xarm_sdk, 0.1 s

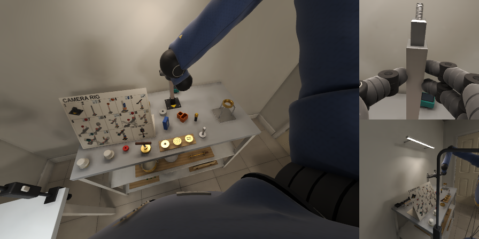R 787 -116 293, 95 2 -31, 3 -100 2, 19, tips 0 -27 176, 15 15 177, -15 14 178. Base. Camera 130 -19 657, 61 -14 -78, -22 -98 0
arm.set_servo_cartesian([787.0, -116.4, 293.0, 176.5, -71.9, 5.2])
arm.set_gripper_position(104)
arm.move_thumb(0.0, -26.7, 175.7)
arm.move_index(15.2, 14.5, 177.5)
arm.move_middle(-15.2, 14.4, 177.6)
base.move(0.0, 0.0, 0.0)

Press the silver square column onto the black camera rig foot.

arm.set_servo_cartesian([787.1, -118.4, 287.6, 176.8, -71.9, 4.8])
arm.set_gripper_position(21)
arm.move_thumb(0.0, -3.1, 166.0)
arm.move_index(15.2, -4.8, 169.1)
arm.move_middle(-15.2, -6.0, 168.7)
base.move(-0.1, 0.0, 0.0)
